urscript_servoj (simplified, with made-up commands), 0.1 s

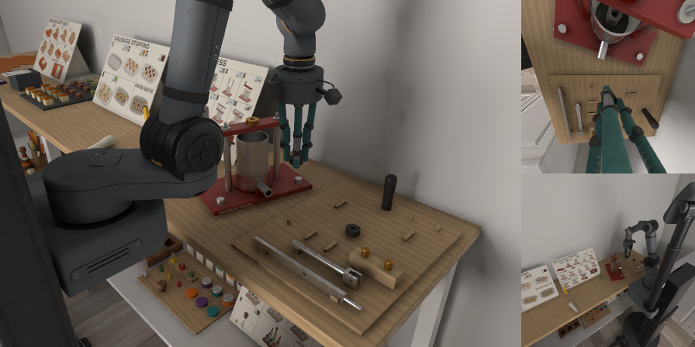R joints 40 -42 10 116 -17 62 -147, 477 -94 153, 1 0 -100, 74 68 0, 30. Torso joints 765. Base. Camera -152 -612 546, 62 62 -47, 71 -71 0
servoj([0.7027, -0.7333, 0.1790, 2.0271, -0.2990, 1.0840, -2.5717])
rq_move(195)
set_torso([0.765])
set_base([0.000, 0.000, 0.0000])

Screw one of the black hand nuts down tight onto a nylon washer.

servoj([0.6356, -0.7787, 0.0891, 1.9716, -0.3596, 1.2759, -2.6544])
rq_move(255)
